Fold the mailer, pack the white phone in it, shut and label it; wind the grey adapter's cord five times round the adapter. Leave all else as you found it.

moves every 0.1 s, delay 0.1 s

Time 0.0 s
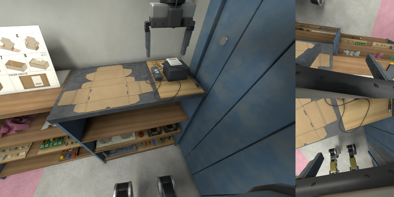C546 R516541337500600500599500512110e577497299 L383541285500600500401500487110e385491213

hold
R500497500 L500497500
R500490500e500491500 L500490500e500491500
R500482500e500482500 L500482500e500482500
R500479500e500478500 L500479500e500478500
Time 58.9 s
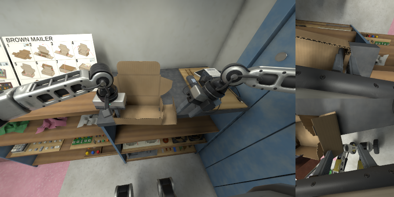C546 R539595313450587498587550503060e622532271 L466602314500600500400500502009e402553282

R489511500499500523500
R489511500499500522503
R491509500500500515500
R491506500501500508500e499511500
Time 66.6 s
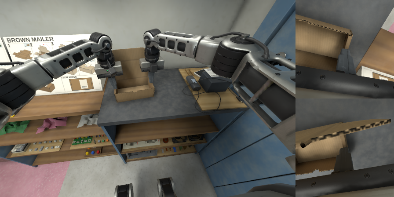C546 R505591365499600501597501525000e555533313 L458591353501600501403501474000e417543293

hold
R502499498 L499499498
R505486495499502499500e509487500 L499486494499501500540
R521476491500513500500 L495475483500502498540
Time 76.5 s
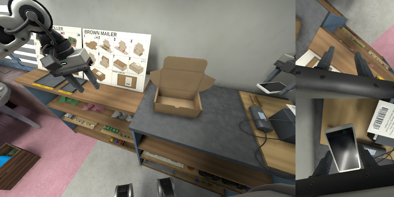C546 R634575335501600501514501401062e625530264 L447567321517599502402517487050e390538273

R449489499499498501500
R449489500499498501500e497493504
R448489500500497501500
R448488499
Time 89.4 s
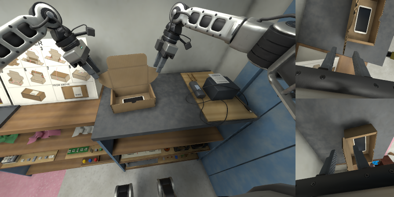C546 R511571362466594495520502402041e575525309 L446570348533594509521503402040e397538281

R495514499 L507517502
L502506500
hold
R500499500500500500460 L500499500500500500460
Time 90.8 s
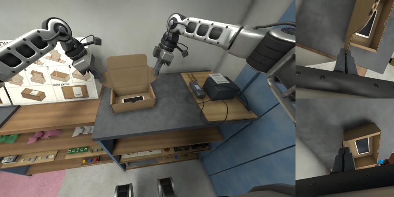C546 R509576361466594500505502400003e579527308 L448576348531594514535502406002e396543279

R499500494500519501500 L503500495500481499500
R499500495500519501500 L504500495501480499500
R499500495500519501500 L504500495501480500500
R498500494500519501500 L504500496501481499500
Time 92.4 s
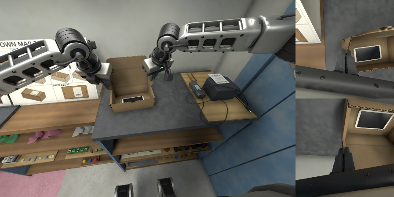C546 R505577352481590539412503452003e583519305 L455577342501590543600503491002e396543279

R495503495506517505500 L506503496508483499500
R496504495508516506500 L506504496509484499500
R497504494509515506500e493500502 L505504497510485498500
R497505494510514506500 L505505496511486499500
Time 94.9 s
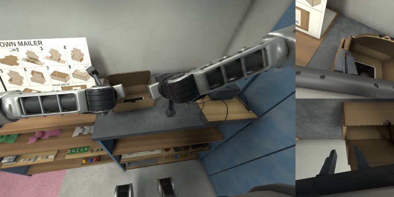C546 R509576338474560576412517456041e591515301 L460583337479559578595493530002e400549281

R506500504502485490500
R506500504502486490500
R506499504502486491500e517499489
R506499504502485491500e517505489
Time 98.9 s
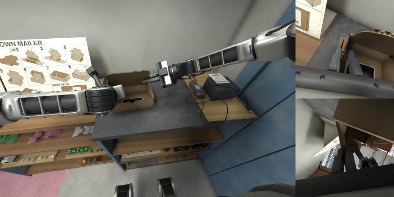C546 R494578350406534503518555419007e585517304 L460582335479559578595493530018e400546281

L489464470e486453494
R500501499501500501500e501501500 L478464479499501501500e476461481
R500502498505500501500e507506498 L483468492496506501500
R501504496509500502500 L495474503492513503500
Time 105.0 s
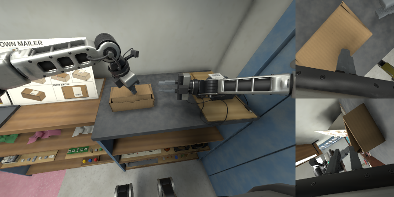C546 R517578343403514519507594467023e613533285 L486586334524595520564500423000e409537289

R514489501 L501514498
R505496500
L500501500
hold
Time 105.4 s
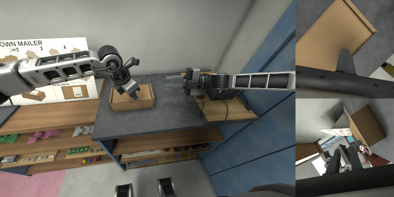C546 R522574343403514519507594467023e614531283 L486590334524595520564500423000e409538289

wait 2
R501495519494514496508 L500487501501510497500
R503491537488529492500 L499474503503521494500
R506489542487534491500 L495469508504525493500
R511491541487535490500 L493472512503525493500
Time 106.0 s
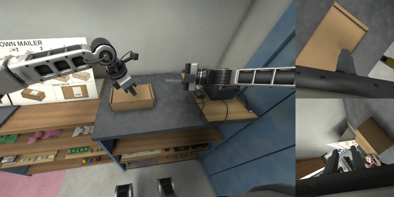C546 R522571353413524542503589455031e615529282 L486583335533593517547499412000e407537288

R519493537488535489500e497496503 L491474516503525493500
R525495530489535489500 L491476515503523493500
R531497525490535488500 L495485509502514496500
R535498522492536487500 L499495503501505499500
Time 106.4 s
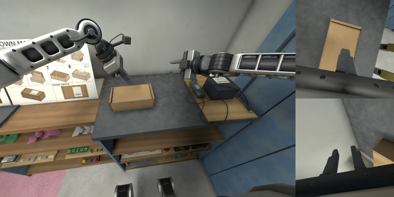C546 R533568369455548575487580441031e613526284 L482572341546588507514500401000e406536287

R536500518494535485500e479487521 L500500500500501500500
R535502514495535484500e473485525
R534505510497535483500e468487527
R534509505498534482500e462488528
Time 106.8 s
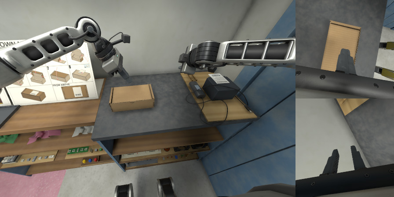C546 R546569375502559581476579443031e606523291 L482572341547588506513500401000e406536287

R532509501500534481500
R530511498501535481500
R528512497503535482500
R526511498505534483500
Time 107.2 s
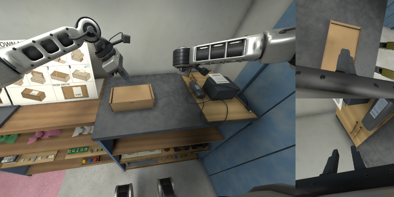C546 R560574375557551565473586457031e590521303 L482572341546588506513500401000e406536287

R521509498507534485500
R517508498509534488500
R513506498510531492500
R509505499510527495500
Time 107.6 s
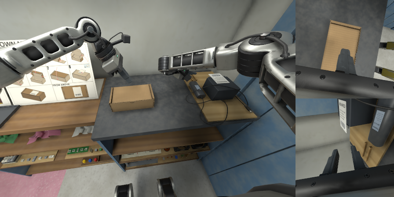C546 R570578374592529527475595484031e565533311 L482572341546588506513500401000e406536287

R512506499509522496500
R525513499505512497500
R532517500502503498500
R522512500
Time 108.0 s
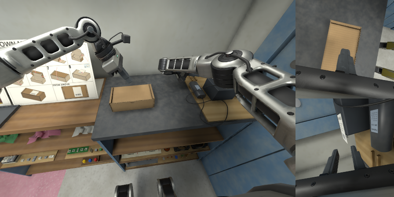C546 R579583373597523509477597498031e560541312 L482572341546588506513500401000e406536287

hold
L499500500
hold
R504500501
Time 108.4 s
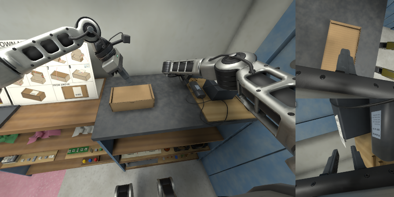C546 R581584373597523510477597498031e561542311 L482572341547588506513500401000e406536287

R514502502
R523503503
R527504503
R523504503
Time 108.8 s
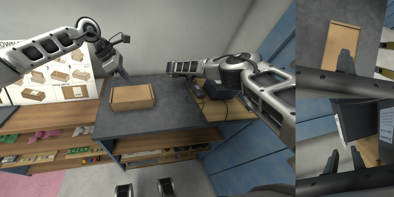C546 R589585375597523509477597498031e566542311 L482572341547588506513500401000e406536287

R513502502
hold
hold
R499500500500500500470
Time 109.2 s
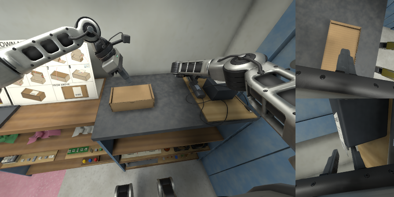C546 R593585375597523510477597498031e567542311 L482572341547588506513500401000e406536287

hold
hold
hold
hold
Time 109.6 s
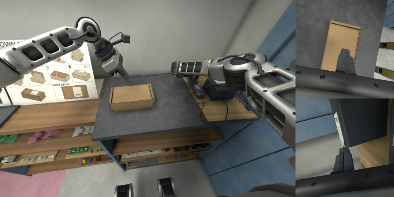C546 R592585375597523509477597498000e567542311 L482572341546588506513500401000e406536287

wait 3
R498491500500500497500
R496482499501499496500
R489481497502494505500
R484486494503490515500
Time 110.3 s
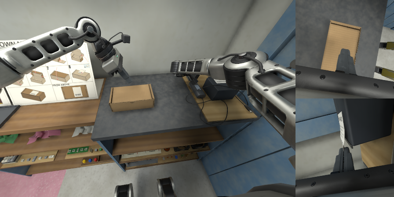C546 R592582375597520510480598498000e567540311 L482572341546588506513500401000e406536287

R481488491504489521500
R476488490507494525500
R472487489510500528500
R470489488511506529500
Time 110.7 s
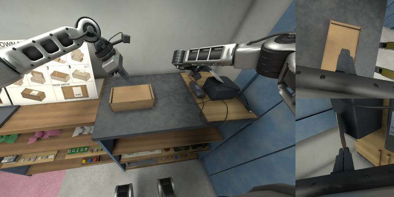C546 R583576372586545525453589500000e582528307 L482572341547588506513500401000e406536287

R470492488510510530500
R469495488508513530500
R468496487507515530500
R468496487506518530500
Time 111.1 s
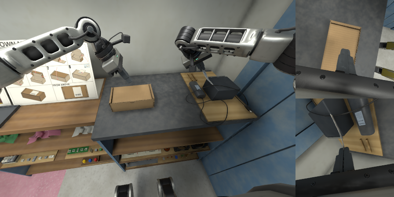C546 R568572366559577524419554524000e589526303 L482572341547588506513500401000e406536287

R469496487505520530500
R469496488503522530500e509502495
R468496488500523530500
R468496487497525530500
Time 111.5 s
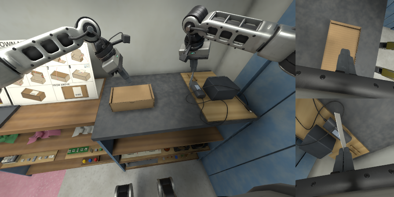C546 R556570361530594518415518549000e592527302 L482572341547588506513500401000e406536287

R469497487495526529500
R469498488493527528500
R468500488490528527500
R468502487486528526500
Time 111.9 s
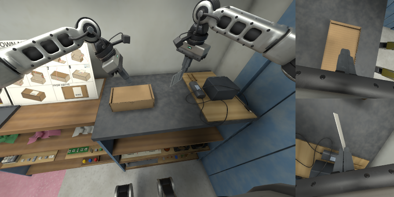C546 R540569354486599506444487582000e596533300 L482572341547588506513500401000e406537287

R468504487483528524500
R469505487481528522500
R468505488479528521500
R468505487476527519500
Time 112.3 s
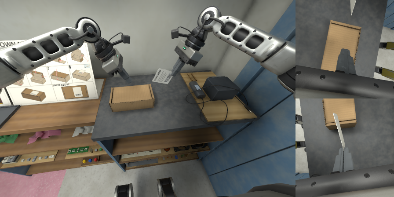C546 R528570349457590496482496598000e597538299 L482572341547588506513500401000e406537287

R469505487474526517500
R469505488472526515500
R470505488472525513500
R476504490477519509500
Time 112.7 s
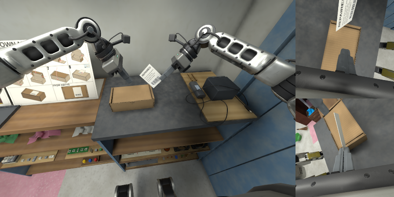C546 R512572343429569487522539589000e598547297 L482572341546588506513500401000e406537287

R483504493482513506500
R486504494485511505500e500505499
R485504494485510505500e503488501
R484503494484510504500e504470503
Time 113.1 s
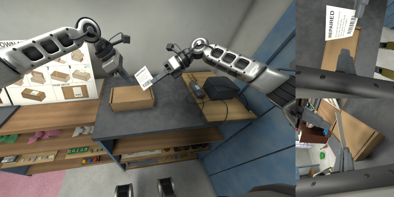C546 R504574340420558485534564569000e598547297 L482572341546588506513500401000e406536287

R485504494483512503500e502463504
R486506494483512502500e497467505 Le500501500
R486506494482512502500e494473506 Le499496500
R479508492475515503500e486471509 Le499495501
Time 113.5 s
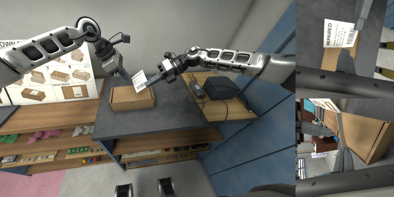C546 R497576337415551485540580543000e597533299 L482572341547588506513500401000e406536287

R475511490470517503500e479471511
R483508494479513501500e484483508
hold
R500500499
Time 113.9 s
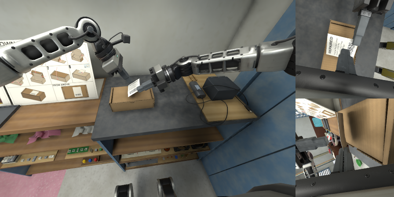C546 R489579335411544488543590506000e591526302 L482572341547588506513500401000e406535287

hold
R500501499 L500501500
R501507500 L501506500
R503514501e497504502 L503513500500499500500
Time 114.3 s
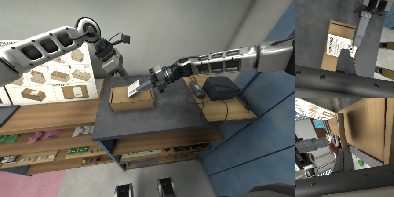C546 R489580334411544488543590507000e591526303 L482573341547588506513500401000e406536287

R503518501e497505502 L504517499
R503517501e498509502 L503518499
R503512501e499506501 L502519500
Re500501500 L501522500
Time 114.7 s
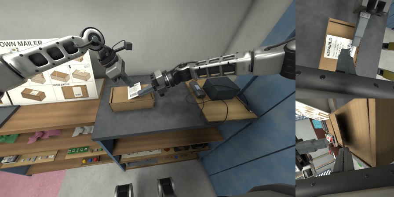C546 R491587335411543487543590506000e590529303 L483580341546588507514500401000e406540287

R500500500 L500524500
L499523500
L499515500
R500500500499500500512
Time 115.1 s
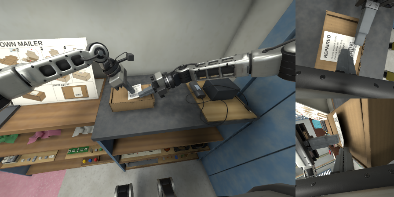C546 R491588335411544487543590507000e590529303 L483590341546588507514500401000e406544286

L500502500
hold
hold
R501500500
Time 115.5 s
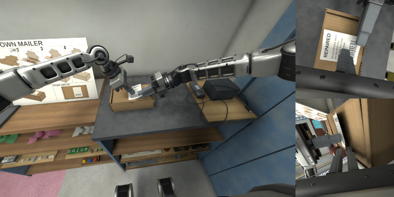C546 R491588335411543487543590506012e590529304 L483590341547588507514500401000e406544287

R506497501
R513495502
R521494504
R527494504500500499500 L500502500500500501500
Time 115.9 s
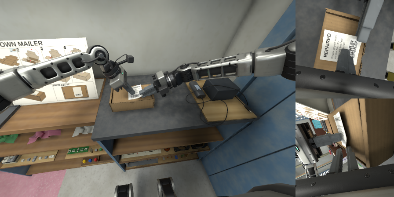C546 R495586335411543487543590506012e594528301 L483590341547588507514500401000e406544287

R531488505501500495500 L500501500499500506500
R532480505503501491540 L499500500498500513500
R532475504510511502540 L498498500497499516500
R531476503518523517540 L498497500498499516500
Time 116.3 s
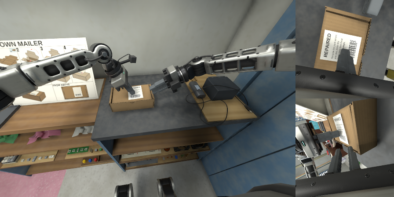C546 R508579338414550492549587508048e604521293 L483590341535593505514500401000e411539290

R534478504522529518524 L499496499498500516500
R534478506523530510500 L499496499498500516500
R534480507523528498500 L498497500498500516500
R535485508521526489500 L498497500498500515500
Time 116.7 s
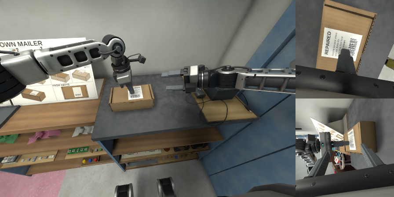C546 R522570339413527542538590520077e623533269 L482588340512599502514500401000e421533294

R530488508516520486500e509496475 L497498502498500510500
R523492507511514486500 L497500504
R520495506508510485500 L496501504
R521496508508510482500e502499494 L497500503500500500540
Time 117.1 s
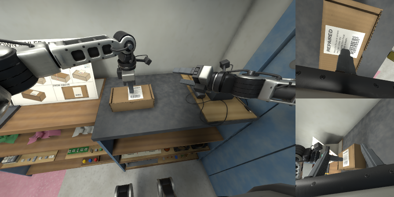C546 R535565342435530570562574526077e626531261 L481588341500600500514500401000e425532296

R527498511507511474500e500499498 L498500502500500500540
R531502513505511467500e498495505 L500502501500500500540
R531507515500509463500e494490516 L500508501500500500516
R530514517494507463500 L500512500
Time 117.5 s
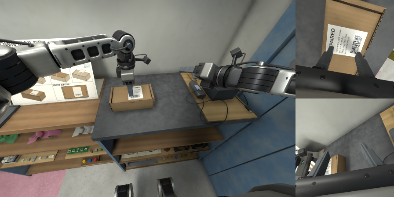C546 R547565347462545581590540519077e625529263 L480588342500600500515500401056e426532296

R528520518488504466500 L500509500
R528522519482503470500 L501502500
R528524519474502475500 L504495501
R526523518469501483500 L510490501
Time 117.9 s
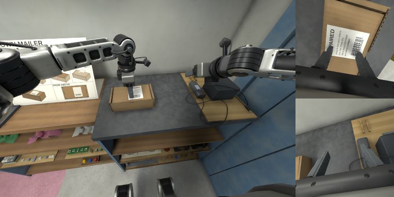C546 R559573355496573569599496511077e617520277 L481590342500600500515500401056e426533296

R522519514467501495500 L519492502
R518517511467503504500e478500527 L525497503
R515513510471503507500 L524501503
R508508506483502505500 L514508502
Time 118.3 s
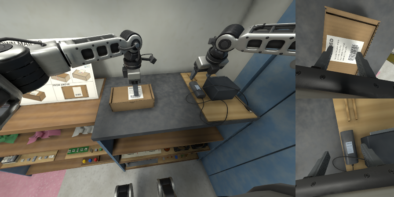C546 R568581361502595532599494511077e610517286 L488588343500600500514500401056e432532297

R501501502495501502500 L504513501
R500499500 L500509500
L499501500
L496489499
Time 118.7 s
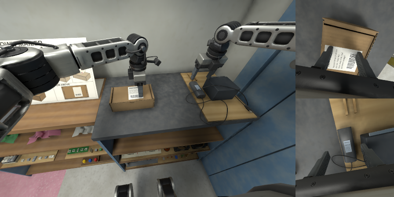C546 R570583362498599517599500510077e606519291 L491590344500600500515500401056e436533298

L494479499
L496483499
L499494500
hold
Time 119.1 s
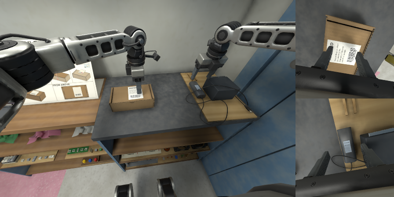C546 R570583362498598517599500510077e606519290 L490585344500600500514500401056e434530298

hold
R501516501496501500482 L490491494501501497478
R502532502493501499500 L479483489501501495500
R501535502494501499500 L474480488501501494500
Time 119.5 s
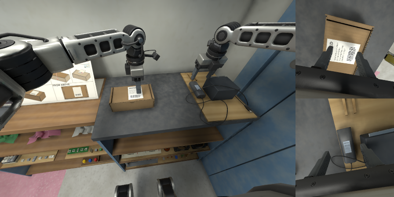C546 R570585362498599515600501510060e605520291 L488583343501600500514500401056e431530297

R501529501496500500500 L478481488500501495500
R501526500497500500500e493509507 L487488492500501497500
R501523500e494505506
R501514501e497503503
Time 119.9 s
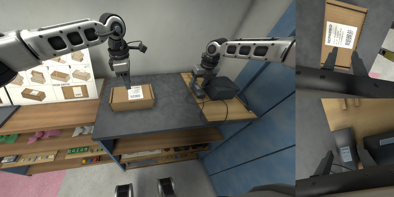C546 R571599363499600507600501509059e601525296 L479575338508600502512500401034e418527293

R500505500500500500500e499504502 L500500500
Re500501500
hold
hold
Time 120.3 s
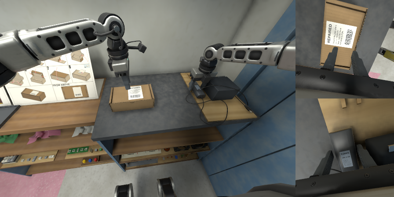C546 R571603363499600507600500509059e601526296 L479576338509600501512500401034e418527293

R500500500500500500460
R500500500500500500460
R500500500500500500460
R500500500500500500490
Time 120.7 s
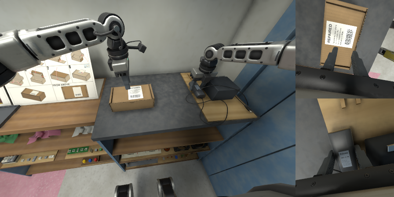C546 R571603363499600507600500509048e601526296 L479575338508600501512500401034e418527293

R500500500500500500490
R500500500500500500490
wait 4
R497494502
R494489504500497500500
R488490506499484499500
R485495506498469498500
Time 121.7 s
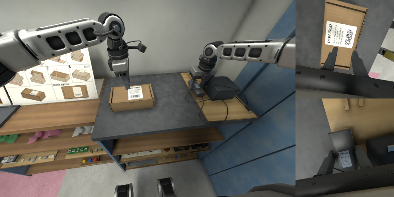C546 R569600364499600507599500514048e600525297 L479575338508600501512500401034e418527293

R483498505498462498500
R483498505499461498500
R481498504499461498500e485500509
R479499503499460498500e485499508
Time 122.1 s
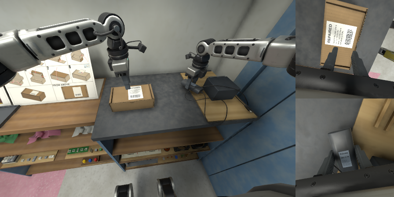C546 R560600366499600503571498570048e592527302 L479575338508600501512500401034e418527293

R478498502499460499500e485502509
R477499500498460499500e484501508
R477499498499460499500
R476499494499460499500
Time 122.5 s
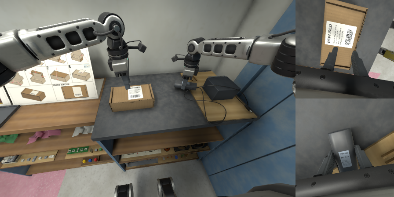C546 R551599366499600501519499598048e586527305 L479575338508600501512500401034e418527293

R475499485499461499500
R473499479500461500500
R473498474500460500500e502496499
R474498474500463500500e501495499
